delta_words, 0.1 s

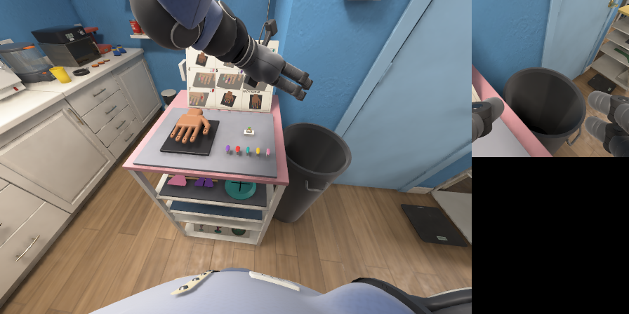R 151 203 466, 71 56 43, 58 -11 -81, 90, tips 0 -63 177, 15 50 178, -15 50 178. Camera 432, 0 74 67, 100 0 0

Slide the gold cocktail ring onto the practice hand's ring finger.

R left 21 down 3 away 7 tipnear 4 ccw 8 close 19t500510500i500488500m500488500
